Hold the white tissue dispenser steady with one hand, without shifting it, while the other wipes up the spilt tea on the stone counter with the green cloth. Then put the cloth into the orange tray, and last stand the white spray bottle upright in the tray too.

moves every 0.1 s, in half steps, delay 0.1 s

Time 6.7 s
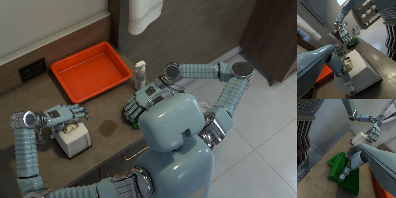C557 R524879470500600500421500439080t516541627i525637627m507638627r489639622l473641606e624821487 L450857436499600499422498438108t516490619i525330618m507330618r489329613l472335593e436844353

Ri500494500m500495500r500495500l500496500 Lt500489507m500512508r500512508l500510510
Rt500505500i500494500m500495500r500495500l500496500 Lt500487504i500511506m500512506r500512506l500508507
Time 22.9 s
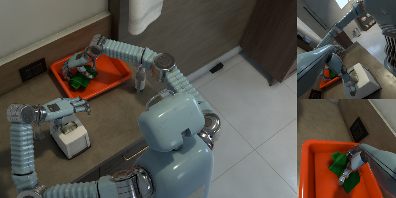C557 R452871513533594495407534516097t516533627i524648627m506645627r488646622l473648606e543813488 L454835429499600499422498438108t516491619i524330618m507329618r488329613l472333591e433832352

R524398497501502503500t500511501i500487500m500489500r500489500l500489500
R537398495502506505500t500501500i500498501m500499500r500494500l500495499e551440519
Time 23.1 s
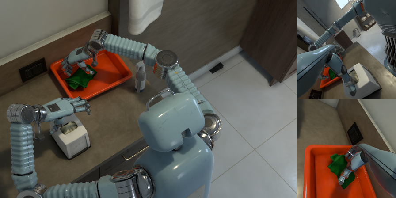C557 R453863512533594495407534516094t516534627i524645627m506644627r488645622l473647607e544810488 L454834429499600499422498438108t516491619i524330618m507329618r488329613l472333591e433832352

R550402496502508508500t500508501i500494501m500497500r500494500l500495499
R557404495503508511500t500502500i500497500
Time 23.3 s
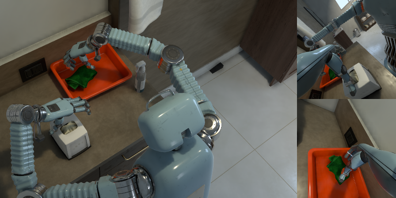C557 R458849512530595495407530519084t516539627i525640628m506639627r489637622l473640606e554800492 L454834429499600499422498438108t516491619i524330618m507329618r488329613l472333591e433832352

R562408495502508513500t500511501i500490500m500493500
R567412494502510513500t500502500i500497500m500496500
